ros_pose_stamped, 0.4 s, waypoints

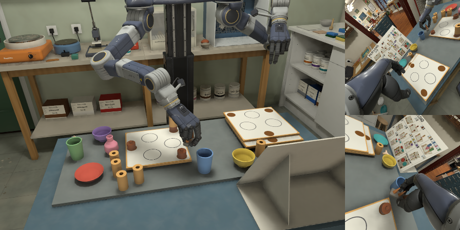R 608 -108 118, 0 0 -100, 71 70 0, 17, tips 15 30 124, 24 62 125, 6 63 125, -10 40 59, -21 40 54. L 356 312 301, -1 0 -100, -93 38 1, 49, tips 15 -15 124, 23 -79 125, 7 -79 125, -10 -40 66, -22 -39 59. Base. Camera 1366 -284 649, -86 14 -48, 18 98 -3
right_pose: {position: {x: 0.6079, y: -0.1077, z: 0.1180}, orientation: {x: 0.388, y: 0.922, z: -0.001, w: 0.000}}
right_gripper: {position: 0.0175}
right_thumb: {thumb_x: 0.0150, thumb_y: 0.0303, thumb_z: 0.1243}
right_index: {index_x: 0.0238, index_y: 0.0623, index_z: 0.1255}
right_middle: {middle_x: 0.0058, middle_y: 0.0633, middle_z: 0.1252}
right_ring: {ring_x: -0.0095, ring_y: 0.0400, ring_z: 0.0589}
right_little: {little_x: -0.0212, little_y: 0.0401, little_z: 0.0535}
left_pose: {position: {x: 0.3563, y: 0.3117, z: 0.3009}, orientation: {x: 0.558, y: -0.830, z: -0.001, w: 0.003}}
left_gripper: {position: 0.0486}
left_thumb: {thumb_x: 0.0151, thumb_y: -0.0154, thumb_z: 0.1240}
left_index: {index_x: 0.0233, index_y: -0.0787, index_z: 0.1254}
left_middle: {middle_x: 0.0068, middle_y: -0.0792, middle_z: 0.1248}
left_ring: {ring_x: -0.0097, ring_y: -0.0404, ring_z: 0.0661}
left_little: {little_x: -0.0216, little_y: -0.0394, little_z: 0.0595}
base: {forward: 0.0000, left: 0.0000, turn_left: 0.000}

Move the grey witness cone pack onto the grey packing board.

right_pose: {position: {x: 0.5744, y: -0.0616, z: 0.0987}, orientation: {x: 0.247, y: 0.969, z: 0.000, w: -0.001}}
right_gripper: {position: 0.0027}
right_thumb: {thumb_x: 0.0162, thumb_y: 0.0430, thumb_z: 0.1206}
right_index: {index_x: 0.0228, index_y: 0.0556, index_z: 0.1236}
right_middle: {middle_x: 0.0056, middle_y: 0.0587, middle_z: 0.1236}
right_ring: {ring_x: -0.0095, ring_y: 0.0410, ring_z: 0.0573}
right_little: {little_x: -0.0213, little_y: 0.0414, little_z: 0.0516}
left_pose: {position: {x: 0.3566, y: 0.3117, z: 0.3009}, orientation: {x: 0.558, y: -0.830, z: -0.001, w: 0.003}}
left_gripper: {position: 0.0488}
left_thumb: {thumb_x: 0.0152, thumb_y: -0.0151, thumb_z: 0.1240}
left_index: {index_x: 0.0233, index_y: -0.0789, index_z: 0.1255}
left_middle: {middle_x: 0.0068, middle_y: -0.0794, middle_z: 0.1249}
left_ring: {ring_x: -0.0098, ring_y: -0.0404, ring_z: 0.0662}
left_little: {little_x: -0.0214, little_y: -0.0388, little_z: 0.0588}
base: {forward: 0.0000, left: -0.0001, turn_left: 0.000}
